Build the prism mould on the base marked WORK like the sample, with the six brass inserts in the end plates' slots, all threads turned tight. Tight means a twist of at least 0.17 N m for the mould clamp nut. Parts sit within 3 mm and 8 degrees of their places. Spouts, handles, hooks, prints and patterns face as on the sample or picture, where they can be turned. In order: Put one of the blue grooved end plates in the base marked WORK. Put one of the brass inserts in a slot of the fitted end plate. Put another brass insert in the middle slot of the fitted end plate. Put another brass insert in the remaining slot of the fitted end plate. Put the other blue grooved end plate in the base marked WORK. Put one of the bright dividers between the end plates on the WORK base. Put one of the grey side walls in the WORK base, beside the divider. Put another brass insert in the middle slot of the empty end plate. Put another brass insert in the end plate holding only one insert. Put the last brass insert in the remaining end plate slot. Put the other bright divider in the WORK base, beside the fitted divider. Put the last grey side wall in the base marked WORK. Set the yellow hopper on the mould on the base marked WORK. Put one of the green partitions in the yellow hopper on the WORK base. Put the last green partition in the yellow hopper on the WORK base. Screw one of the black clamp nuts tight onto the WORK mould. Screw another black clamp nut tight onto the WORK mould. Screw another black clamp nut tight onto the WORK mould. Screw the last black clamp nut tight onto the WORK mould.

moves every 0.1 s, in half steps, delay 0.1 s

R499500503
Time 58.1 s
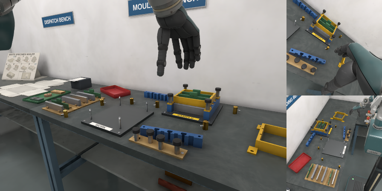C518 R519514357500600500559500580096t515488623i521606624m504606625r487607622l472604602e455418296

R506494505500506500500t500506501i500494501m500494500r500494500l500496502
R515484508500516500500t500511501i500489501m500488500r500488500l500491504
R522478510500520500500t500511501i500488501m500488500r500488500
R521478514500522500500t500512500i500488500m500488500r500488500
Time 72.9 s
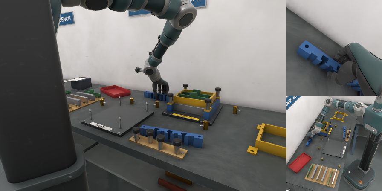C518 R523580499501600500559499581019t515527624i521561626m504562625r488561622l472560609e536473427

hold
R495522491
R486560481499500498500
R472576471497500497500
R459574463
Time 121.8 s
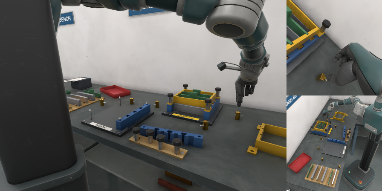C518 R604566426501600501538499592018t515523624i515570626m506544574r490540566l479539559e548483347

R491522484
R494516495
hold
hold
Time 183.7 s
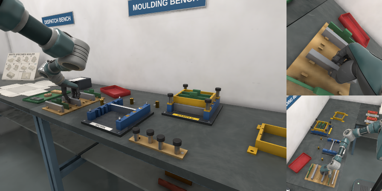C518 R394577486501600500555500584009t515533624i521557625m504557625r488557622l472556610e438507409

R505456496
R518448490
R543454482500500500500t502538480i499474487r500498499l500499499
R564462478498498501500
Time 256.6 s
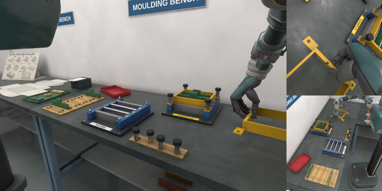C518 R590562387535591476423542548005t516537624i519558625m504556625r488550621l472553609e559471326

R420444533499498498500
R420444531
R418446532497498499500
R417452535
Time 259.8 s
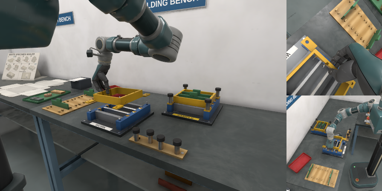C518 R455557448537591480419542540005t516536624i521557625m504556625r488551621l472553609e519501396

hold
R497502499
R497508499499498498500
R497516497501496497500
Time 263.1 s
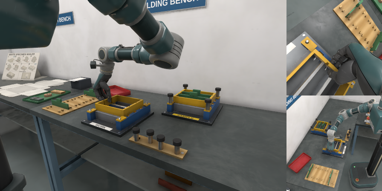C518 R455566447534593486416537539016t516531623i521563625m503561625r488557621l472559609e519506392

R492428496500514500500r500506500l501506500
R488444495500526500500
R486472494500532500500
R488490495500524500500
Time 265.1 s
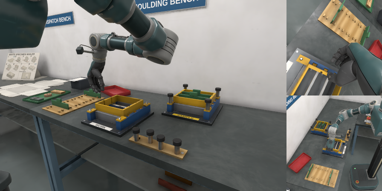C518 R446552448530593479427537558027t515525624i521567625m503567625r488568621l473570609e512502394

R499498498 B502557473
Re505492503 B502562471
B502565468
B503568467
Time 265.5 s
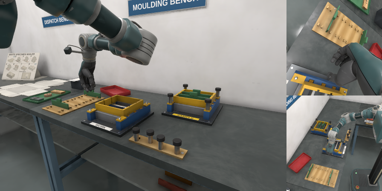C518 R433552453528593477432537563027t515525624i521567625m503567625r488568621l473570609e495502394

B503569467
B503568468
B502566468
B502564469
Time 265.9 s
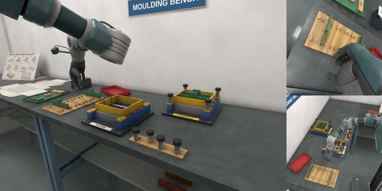C518 R417552461526593474439537570027t515525624i521567625m503567625r488568621l473570609e473501396

B502560471
B502554474
B502548477
B501541480
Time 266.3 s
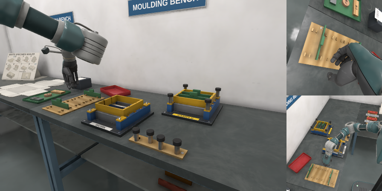C518 R404552469524593472445537575027t515525624i521567625m503567625r488568621l473570609e454501399

B501533484
B500523489
B500514493
hold
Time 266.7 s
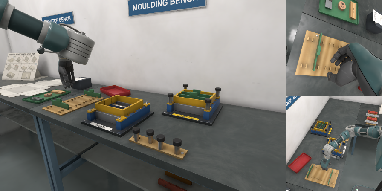C518 R396552474522593471449537577027t515525624i521567625m503567625r488568621l473570609e444501402

hold
hold
hold
hold
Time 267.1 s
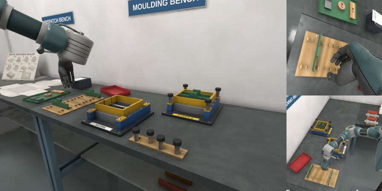C518 R397552474522593471449537578027t515525624i521567625m503567625r488568621l473570609e443501402

hold
hold
hold
R497500499500502500500
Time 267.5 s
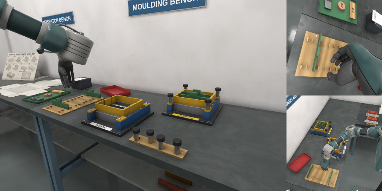C518 R396552474522593471449537578027t515525624i521567625m503567625r488568621l473570609e443501402

R491504499505518503500
R485508498510536505500
R482510497515552508500
R478512496519560507500
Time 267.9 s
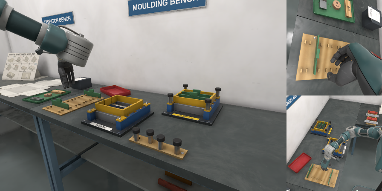C518 R394553474515595472462532587027t515525624i521567625m503567625r488568621l473570609e443505399

R475514495521564506500
R473516494520564504500
R475518493521564500500
R474520496520564498500
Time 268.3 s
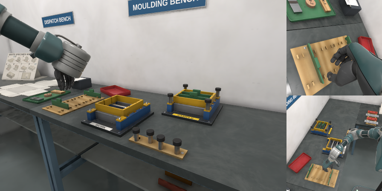C518 R390556474502598481500519598027t515525624i521567625m503567625r488568621l473570609e440512394

R472524496520564496500
R474528496519562494500
R480532496515546493500e456536501
R487532498509528495500e473522500
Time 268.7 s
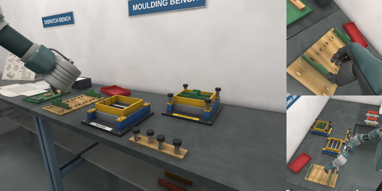C518 R385561474499600496544504590027t515525624i521567625m503567625r488568621l473570609e430523392

R494522500
hold
R497500499500500500500
hold
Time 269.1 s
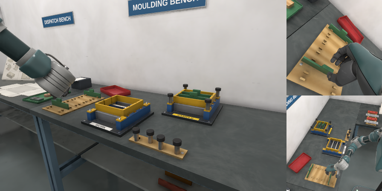C518 R383566474501600501555499583027t515525624i521567625m503567625r488568621l473570609e426526392

R497500499t500502500i500498500m501498500r500498500l500497500
R497508499t500504500i500496500m501496500r500496500l500495500
R496518499i500496500
R496528499t500504500i500496500m500496500r500496500l500495500
R496530501t500503500i500496500m500496500r500496500l500495500
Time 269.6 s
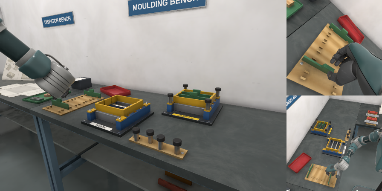C518 R383568473501600500555499583019t515529624i521563625m504564625r488565621l473565609e425527391

R497520499t500503500i500496500m500496500r500496500l500495500
Rt500503500i500495500m500496500r500496500l500494500
R497500499t500503500i500495500m500496500r500496500l500494500
Rt500503500i500495500m500496500r500496500l500494500
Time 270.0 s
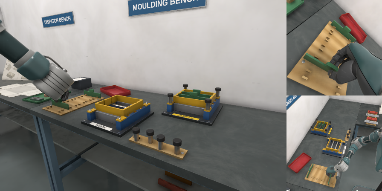C518 R383572473501600500555499583012t515532624i521559625m504559625r488560621l472559610e425528390

Rt500499500i500498500m500496500r500496500
Rt501500500m499500500r500495500
Rt501507498i500496498m500500499r500495500
Rt501515496i500494498m500499499
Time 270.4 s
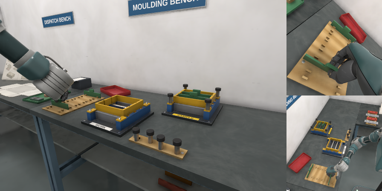C518 R383572473501600501555499583010t515531624i521556626m504556625r488555621l472554610e425528391

Rt501518494i499491497m500496498
R498496501
R498482501i499489496m500494498r500499500l500499500
R499466498
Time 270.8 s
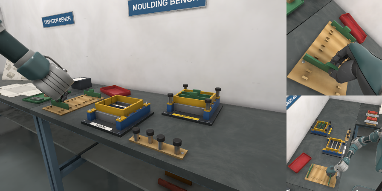C518 R383572473501600500555499583006t515536624i521557626m504557625r488552621l472554610e425528391

R510454493
R529450485497500499500e532478494
R554452473e549470476
R576456462e563466453
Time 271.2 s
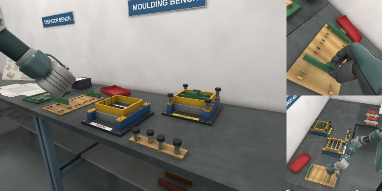C518 R386563472501600500555499583006t515535624i521556626m504557625r488551621l472553609e428525390

R590462453e566464437
R594464452499500498500e564458430
R594466452e560454425
R593466454e555448422
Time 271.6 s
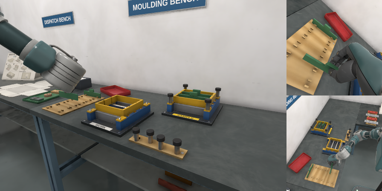C518 R404555463501600499555500583006t515536624i521556626m504557625r488551621l472553609e441518378

R594468452497500499500e550444419
R596468451e543438417
R596474451499502498500e536436415
R596482451499502498500e528434416
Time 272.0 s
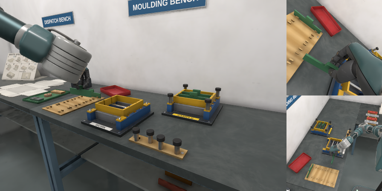C518 R425548453502600498555500583006t515536624i521557626m504557625r488551621l472553609e452506361

R596488451499500498500
R598492452499500498500
R598494451499500498500
R598496451499500498500t501514496i499488496m501494497
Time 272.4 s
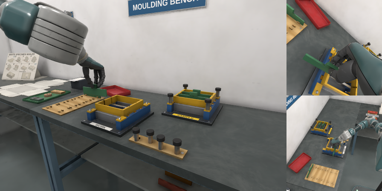C518 R446546442503600498556500583006t515536624i521557626m504557625r488551621l472553609e456493344

R589502455499500498500
R574508462
R549516476499500498500
R525520486
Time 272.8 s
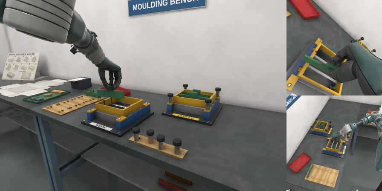C518 R465546433504600497556500583006t515535624i521555626m504557625r488551621l472553609e456482332

R506516494
hold
hold
hold
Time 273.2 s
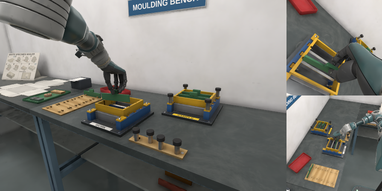C518 R468550431504600497556500583006t515535624i521555626m504557625r488551621l472553609e456482331

R496500501502502499500
R499504503504504499500t502516495i499490496
R499504503506506500500
R498504501506506500500
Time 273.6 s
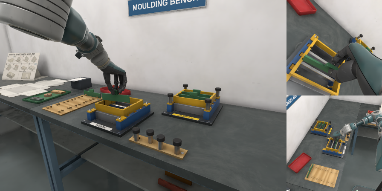C518 R469550431504600499557498582006t515535624i521556626m504557625r488551621l472553609e456482331

hold
R497500499
hold
hold
R499502498500498500500
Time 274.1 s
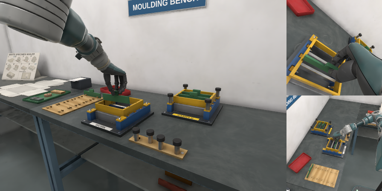C518 R469551431504600501559497581006t515535624i521556626m504557625r488551621l472553609e456482330

R499506498500496500500
R499508498
R496506499
R494504502
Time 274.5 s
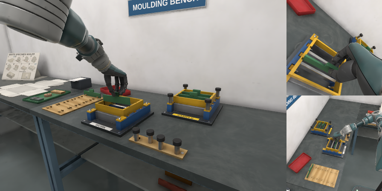C518 R469553431504600501557497582006t515535624i521556626m504557625r488551621l472553609e456482330

R492502502
R494502502503500501500
R497504499506500505500
R501504497504500505500
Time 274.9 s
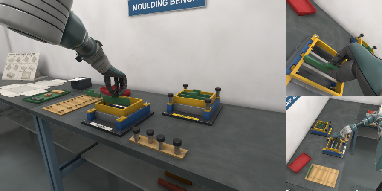C518 R468554431503600502557496582006t515535624i521556626m504557625r488551621l472553609e456483331

R503504497503500503500
hold
R497500499501500502500
hold
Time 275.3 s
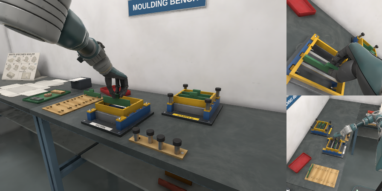C518 R469555431501600504557496582006t515535624i521556626m504557625r488551621l472553609e455482330

hold
R497504499
R497510499503498501500
R497518497
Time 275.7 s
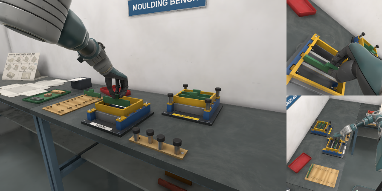C518 R469556431500600505557496582006t515535624i521556626m504557625r488551621l472553609e455483330

R497524497
R496522499
R498514501
R498508501
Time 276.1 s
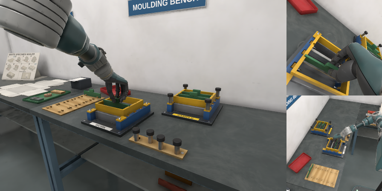C518 R469560431499600505557496582006t515535624i521556626m504557625r488551621l472553609e455484330

hold
R496500499
hold
hold
hold
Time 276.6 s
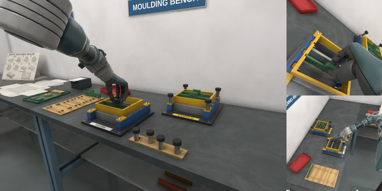C518 R469561431500600505557496582007t515535624i521556626m504557625r488551621l472553609e455485330

R497500499t501508498i500495498m500497499
R497502499t500499500i500499500m500499500
Ri500501500m500501500r500501500l500501500
Rt500499500i500502500m500502500r500502500l500502500
R497500499t500499500i500502500m500503500r500503500l500503500
R498496501t500498500i500503500m500503500r500504500l500504500
R498478501t500492500i500510500m500508500r500511500l500509500
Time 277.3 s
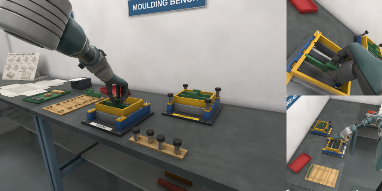C518 R469561431499600505557496582011t515533625i521558626m504559625r488553621l472554609e455485330

R496460501t500494500i500509499l500513500
R490452507m500506500r500510500
R482454522r500507500l500507500
R466466551498500501500e509518537
